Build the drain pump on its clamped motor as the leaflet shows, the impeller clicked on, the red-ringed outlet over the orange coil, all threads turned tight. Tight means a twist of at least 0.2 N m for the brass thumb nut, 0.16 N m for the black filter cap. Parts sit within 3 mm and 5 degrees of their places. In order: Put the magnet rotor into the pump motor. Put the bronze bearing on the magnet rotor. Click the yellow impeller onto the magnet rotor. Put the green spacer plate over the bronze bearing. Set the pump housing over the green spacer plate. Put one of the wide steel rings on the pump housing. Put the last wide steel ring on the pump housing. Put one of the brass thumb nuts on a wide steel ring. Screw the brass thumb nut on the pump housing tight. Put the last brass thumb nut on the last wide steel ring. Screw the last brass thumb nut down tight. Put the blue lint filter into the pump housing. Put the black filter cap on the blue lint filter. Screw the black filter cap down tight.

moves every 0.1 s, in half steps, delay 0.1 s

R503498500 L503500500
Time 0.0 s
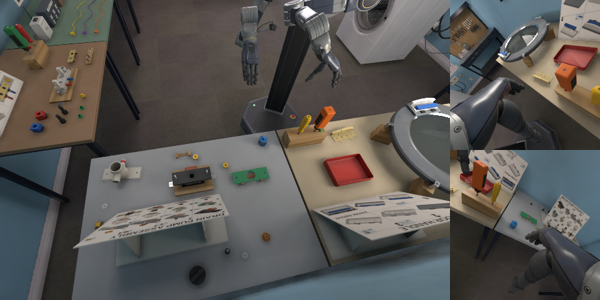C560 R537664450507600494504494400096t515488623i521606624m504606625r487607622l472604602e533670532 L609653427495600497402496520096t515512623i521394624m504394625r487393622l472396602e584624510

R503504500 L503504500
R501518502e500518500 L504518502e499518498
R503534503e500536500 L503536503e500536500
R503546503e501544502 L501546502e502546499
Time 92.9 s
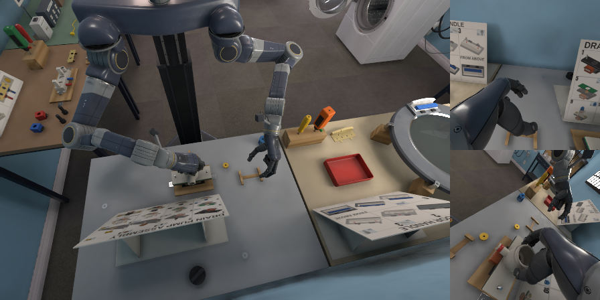C560 R469686335500600499596500529050t516514624i524579625m506578625r490543556l478542551e375655351 L535679335447577465445500583066t515494624i524413625m506413625r490460566l479461560e572639450

Rt500497500i500504500m500504500
Rt500491500i500509500m500510500r500498504l500499501
Rt500493500i500507500m500507500r500499504l501498505
Rt500496500r500499505l500499504
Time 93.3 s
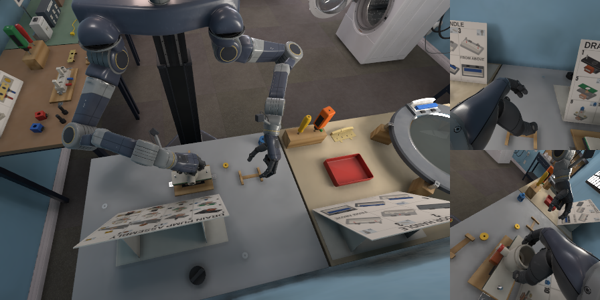C560 R469686335500600499596500529067t515506625i524587626m506588625r490542559l478540553e375655352 L535679335447577465445500583066t515494624i524413625m506413625r490460566l479461560e572639450

Rr500500502l500499503
Rr500500502l500500502
Rr500500502
Rl501500502
Rr500500502
Rr500500502l500500502
R498498501l500500502
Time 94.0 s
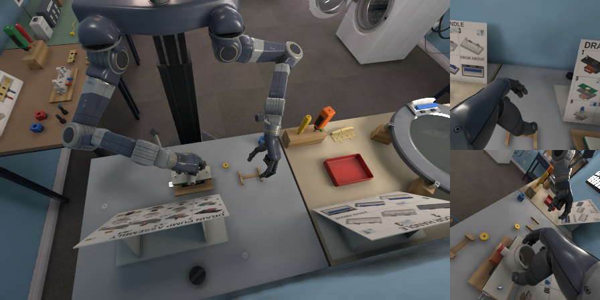C560 R469686335500600499596500529068t515505625i524588625m506588625r490542564l478540558e375655352 L535679335447577465445500583066t515494624i524413625m506413625r490460566l479461560e572639450

R498494501r500499501 L496500495502506496500
R498486501r500499501 L494500489504512492500
R496472501e498480488 L489500480506522488500
R493462501500502500500r500499501 L486500470509532482500
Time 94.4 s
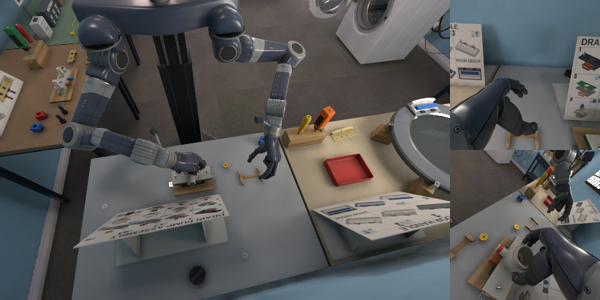C560 R469684335500600499596500529068t515505625i524588625m506588625r490541565l478539559e375654351 L534679333448580470450500587066t515494624i524413625m506413625r490460566l479461560e573636447

R478460498504510502500 L481502461510540477500
R459462494510520502500 L479504458509544472500
R436468487514532502500 L478506456506546469500
R415476484518542501500 L478508456503548469500
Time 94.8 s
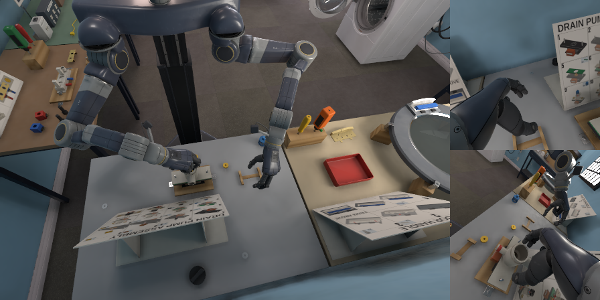C560 R463676334499600503598501518068t515505625i524588625m506588625r490540566l478539559e372650350 L531681325458590491479500598066t515494624i524413625m506413625r490460566l479461560e577626431

R403482481523548500500e432508549 L476510458502548470500
R397486480523550500500e433510557 L476512460499548470500
R394488480523550497500e438514563 L477516459496548470500
R394488480523550494500e446516567 L479518461492546471500
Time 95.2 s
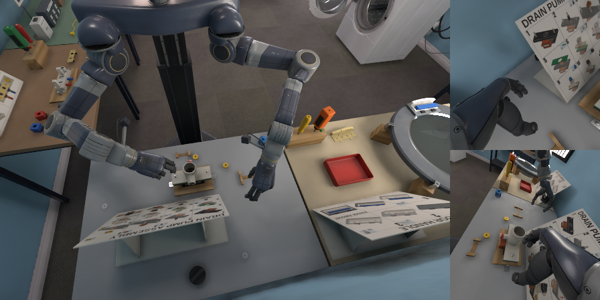C560 R439672330506598521597499477068t515505625i524588625m506588625r490540566l478539559e354654365 L527685315482598504520500598066t515494624i524413625m506413625r490460566l479461560e574623409

R394488480522550492500e453514569 L480518465490542475500
R395490481521550491500e460512568 L483518473491536479500
R394490483520550489500 L488512482493526485500
R394490483520550487500 L494506489495516491500
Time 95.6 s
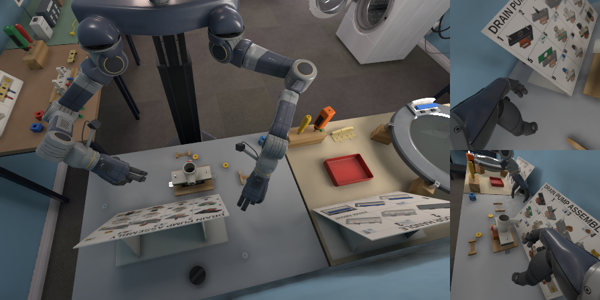C560 R419670326521593531584499446068t515505625i524588625m506588625r490540566l478539559e346656377 L524688308497600502544500590066t515494624i524413625m506413625r490460566l479461560e571625401

R395488484519550485500 L497502497496506495500
R395490484516550485500e485510561
R395494484515552483500e488510558
R393496486512552480500e495514555 L501500502500500500500
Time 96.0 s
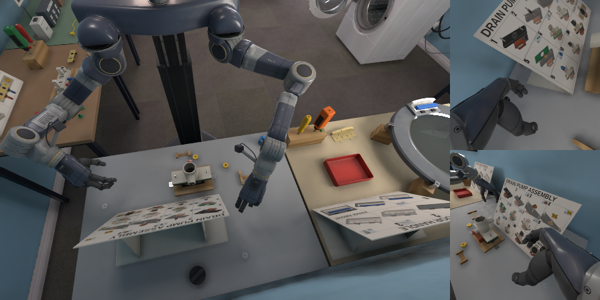C560 R397667322544585530557500418068t515505625i524588625m506588625r490540566l478539559e342660392 L523689307500600500548500588066t515494624i524413625m506413625r490460566l479461560e570626399

R393498486509550480500e502514550
R398498487508548481500e504514543
R407500490506544482500e506514536
R421500491503540485500e507512528
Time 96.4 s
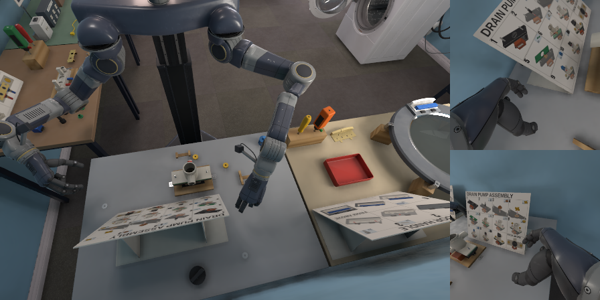C560 R375667318565574515522500402068t515505625i524588625m506588625r490540566l478539559e342663404 L523689307500600500548500588066t515494624i524413625m506413625r490460566l479461560e570626399

R445500495501528489500e505508519
R468500498499516493500e503504510
R486498498500508497500
hold
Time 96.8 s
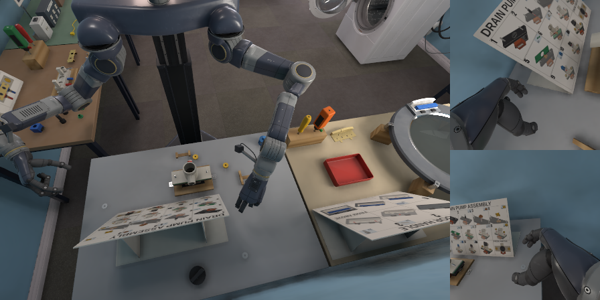C560 R364667316573568503504500400068t515505625i524588625m506588625r490540566l478539559e343666409 L523689307500600500548500588066t515494624i524413625m506413625r490460566l479461560e570626399

hold
hold
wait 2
R504498502
hold
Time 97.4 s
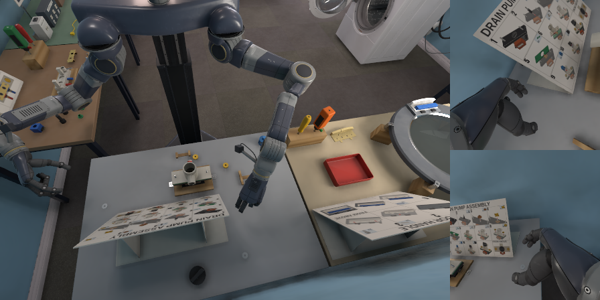C560 R364667316573569503503500400068t515505625i524588625m506588625r490540566l478539559e343665409 L523689307500600500548500588066t515494624i524413625m506413625r490460566l479461560e570626399

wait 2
Li500499500m500501500
Lt500504501i498494501m499512496
Lt500511500i495488500m498534480
Lt500515499i494485498m499539462
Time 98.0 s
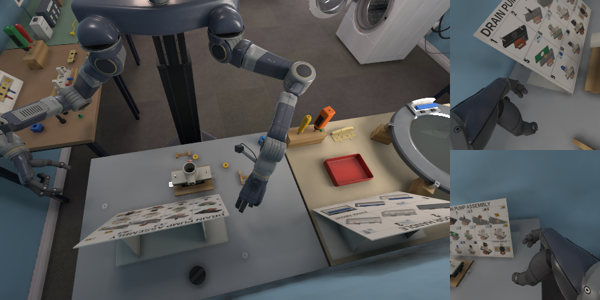C560 R364667316573569503503500400068t515505625i524588625m506588625r490540566l478539559e343665409 L523689307500600500548500588066t515495624i523411626m506416625r490460566l479461560e570626399

Lt500514498i493488497m501528459
Li496493498
Lm501503489
Lm501501494
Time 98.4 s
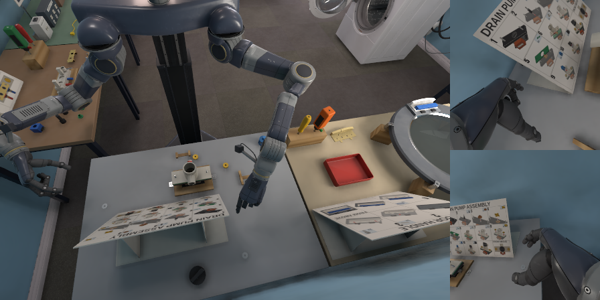C560 R364667316573569503503500400068t515505625i524588625m506588625r490540566l478539559e343665409 L523689307500600500548500588071t515512623i516395624m506456581r490460566l479461560e570626399

Lm500500495
hold
hold
hold
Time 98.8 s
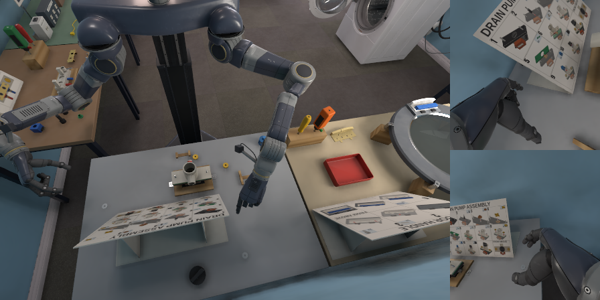C560 R364667316573569503503500400068t515505625i524588625m506588625r490540566l478539559e343665409 L523689307500600500548500588072t515513623i515394623m506456574r490460566l479461560e570626399

hold
B502501500
B510504500
B523508500
R506500498500500500500 B535512500
B541514500
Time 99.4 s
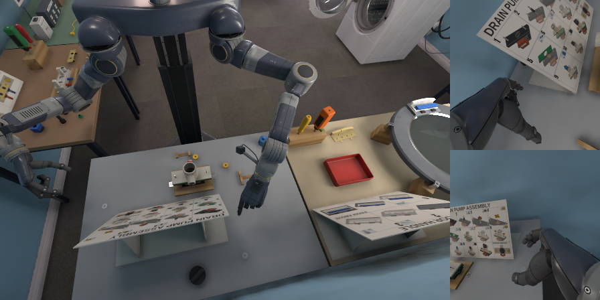C560 R366666313573568502503500400068t515505625i524588625m506588625r490540566l478539559e346665404 L525688304501600499548500588072t515513623i515394623m506456574r490460566l479461560e572626395

B540514500
R501500502 B532512500
B518507500
hold
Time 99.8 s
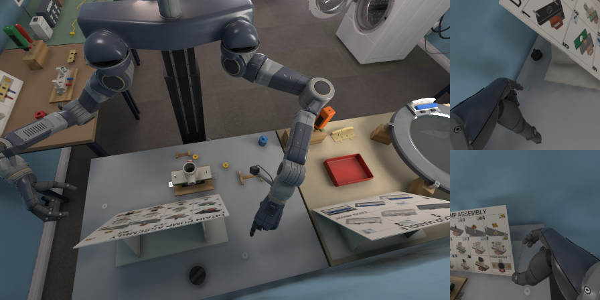C560 R378667295573569503504501400068t515505625i524588625m506588625r490540566l478539559e356666388 L536690286500600500548500588072t515513623i515394623m506456574r490460566l479461560e582626379

L494490512
hold
hold
hold
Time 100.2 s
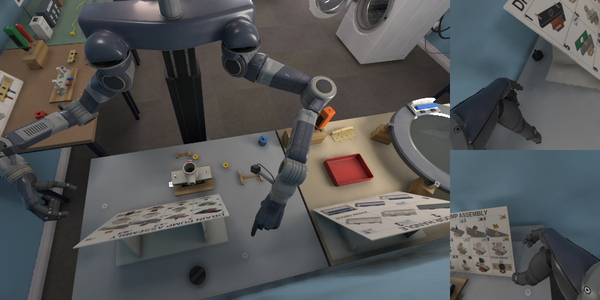C560 R376666297573568502503499400068t515505625i524588625m506588625r490540566l478539559e356666389 L535688288500600499548500588072t515513623i515394623m506456574r490460566l479461560e582626379

hold
hold
hold
hold
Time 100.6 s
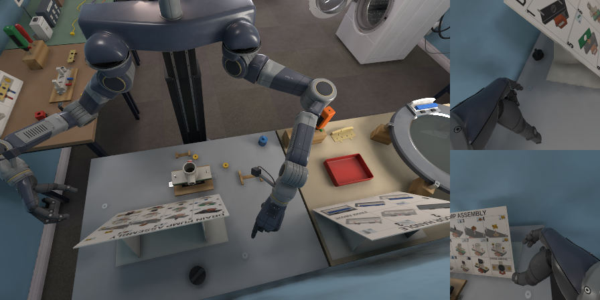C560 R377667295573568503503500400068t515505625i524588625m506588625r490540566l478539559e356666388 L536689287500600500548500588072t515513623i515394623m506456574r490460566l479461560e582626379

hold
hold
hold
hold
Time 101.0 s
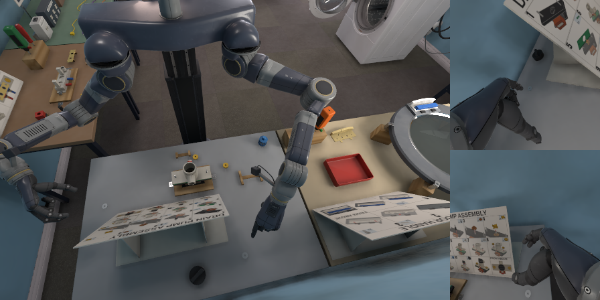C560 R377667296573568502503500400068t515505625i524588625m506588625r490540566l478539559e356666388 L536689287500600500548500588072t515513623i515394623m506456574r490460566l479461560e582626379

hold
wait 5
L498498501t500499500i500502501
L497500493t500491502i499516502
L492504481t500489501i499518498
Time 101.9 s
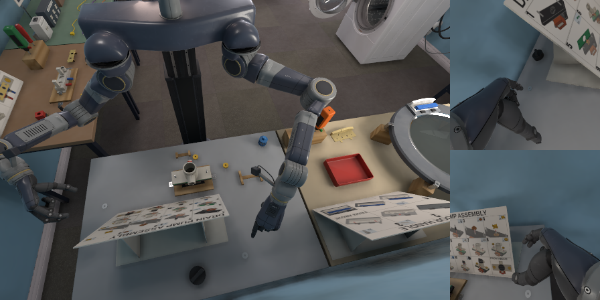C560 R377667296573568502503500400068t515505625i524588625m506588625r490540566l478539559e356666388 L535689287500600500548500588071t515512623i515395624m506456574r490460566l479461560e582626378

L484512464t500486500
L477520446t500488495i500510486
L471528431t500488489i502511485
L468534425t501488484i502510488e442520431
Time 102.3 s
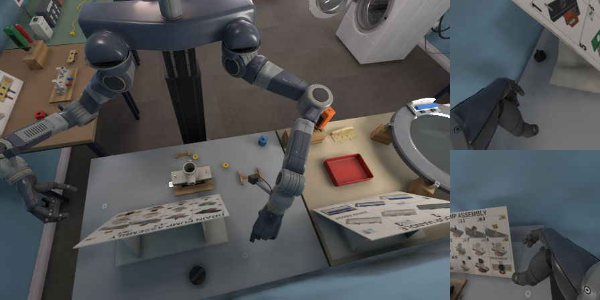C560 R377667296573568502503500400068t515505625i524588625m506588625r490540566l478539559e356666388 L532692277500600500548500588042t515494622i515418616m506456574r490460566l479461560e574630367

L469540430t501490487i502509495
L475542440t501488492i500502499
L482540458t500496498i500501499
L490532475t500498499i500505499m500500499r500500499l500500499
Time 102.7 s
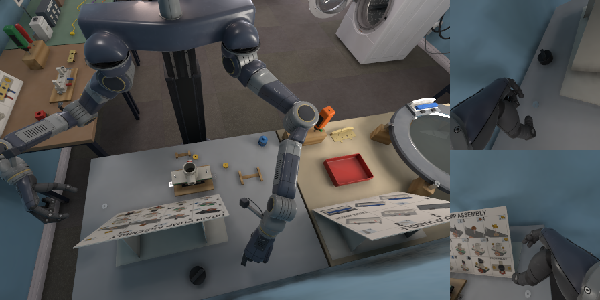C560 R377667296573568502503500400068t515505625i524588625m506588625r490540566l478539559e356666388 L526700263500600501548499588025t516482607i517427608m506456574r490460566l479461560e564634358

L496520488i500503500m501500500r499500500
L500510497t500497499
L501504502t500499500i500501500
Lt501495499i501505498m500500498r500499498l500499499
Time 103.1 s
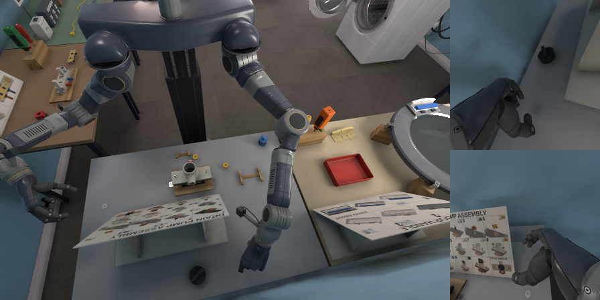C560 R377667296573568502503500400068t515505625i524588625m506588625r490540566l478539559e356666389 L524706259500600500548500588021t516479606i517430608m507456574r490460566l479461559e559637354

Lt500499500i500501500m499500500r500499500l500500501
Li500498501r500500501l500500501
hold
hold
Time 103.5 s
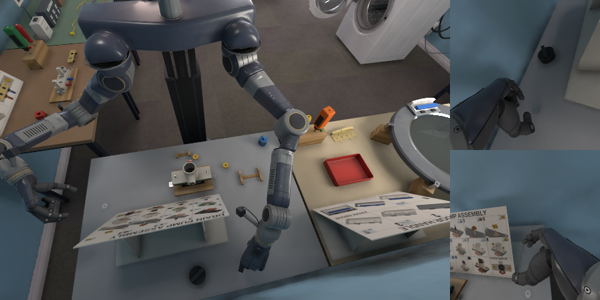C560 R377667296573568502503500400068t515505625i524588625m506588625r490540566l478539559e356666389 L524706259500600500548500588019t516477606i517430608m506456574r490460566l478461560e559638354

hold
hold
hold
L503498503
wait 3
L501508504
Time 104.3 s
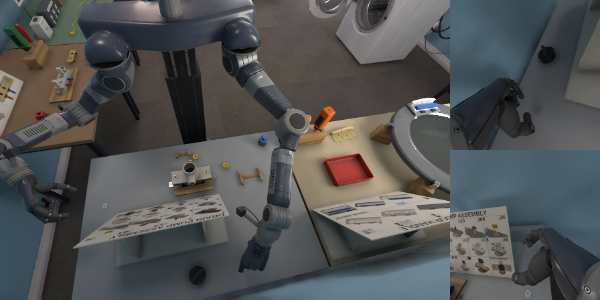C560 R377667296573568502503500400068t515505625i524588625m506588625r490540566l478539559e356666389 L524706259500600500548500588019t516477606i517429608m506456574r490460566l478461560e559638355

L501518504
L500532503
L501542502
L501544502
